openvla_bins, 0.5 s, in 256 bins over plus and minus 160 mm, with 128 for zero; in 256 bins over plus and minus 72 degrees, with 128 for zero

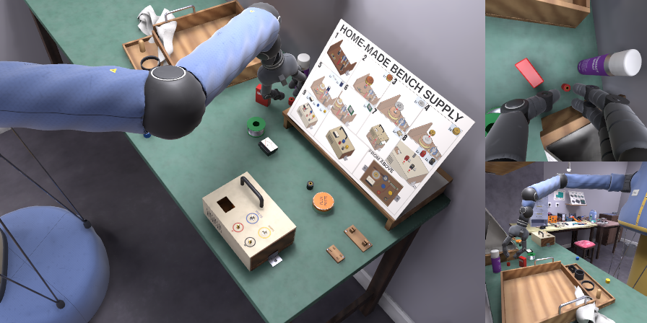R 129 -205 1507, 28 32 91, 89 -45 -11, 20, tips 0 -22 177, 15 21 178, -15 21 178. Base. Camera 1159, 0 -59 -80

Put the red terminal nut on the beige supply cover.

135 137 150 112 114 142 34 128 128 128 128 128 128 128 128 128 128 128 128
